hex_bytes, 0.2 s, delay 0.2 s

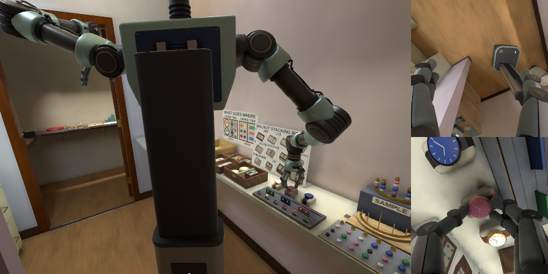R 417 518 875, 0 100 0, -99 0 -16, 32, tips 0 -25 146, 12 25 147, -12 23 147. L -541 -43 1005, 0 100 0, 100 0 -4, 126, tips 0 75 145, 12 -74 147, -12 -74 147. Base. Camera 569, -1 26 97, 100 5 0

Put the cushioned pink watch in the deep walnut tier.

7FF8027D1800800800E13800800800800800800800800800800800800800800800000800800800800800800800800800800800800
